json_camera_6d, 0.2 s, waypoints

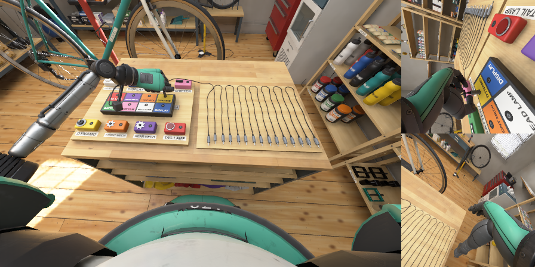R 327 -354 256, 1 51 86, 5 -86 51, 96, tips 15 -12 123, 21 106 124, 4 106 125, -13 107 122, -28 104 102. L -156 -182 567, 10 -7 99, -100 0 10, 10, tips 18 -29 107, 18 -65 107, 6 -44 75, -10 -40 66, -21 -40 59. Base. Head 3 53. Camera 472, -1 -51 -86
{"right": {"position": [0.327, -0.354, 0.256], "rotation": [-0.999, -0.038, 0.031, 0.049, -0.856, 0.514], "gripper": 0.096, "thumb": [0.015, -0.012, 0.123], "index": [0.021, 0.106, 0.124], "middle": [0.004, 0.106, 0.125], "ring": [-0.013, 0.107, 0.122], "little": [-0.028, 0.104, 0.102]}, "left": {"position": [-0.156, -0.182, 0.567], "rotation": [0.002, 0.998, 0.069, -0.995, -0.004, 0.097], "gripper": 0.010, "thumb": [0.018, -0.029, 0.107], "index": [0.018, -0.065, 0.107], "middle": [0.006, -0.044, 0.075], "ring": [-0.010, -0.040, 0.066], "little": [-0.021, -0.040, 0.059]}, "base": [0.000, 0.000, 0.000], "head": [0.051, 0.920]}

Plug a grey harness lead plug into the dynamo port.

{"right": {"position": [0.327, -0.354, 0.257], "rotation": [-0.999, -0.038, 0.031, 0.049, -0.856, 0.514], "gripper": 0.096, "thumb": [0.015, -0.012, 0.123], "index": [0.021, 0.106, 0.124], "middle": [0.004, 0.106, 0.125], "ring": [-0.013, 0.107, 0.122], "little": [-0.028, 0.104, 0.102]}, "left": {"position": [-0.157, -0.183, 0.558], "rotation": [0.002, 0.998, 0.069, -0.995, -0.005, 0.098], "gripper": 0.010, "thumb": [0.018, -0.029, 0.107], "index": [0.018, -0.065, 0.107], "middle": [0.006, -0.044, 0.075], "ring": [-0.010, -0.040, 0.067], "little": [-0.022, -0.040, 0.059]}, "base": [0.000, 0.000, 0.000], "head": [0.051, 0.919]}
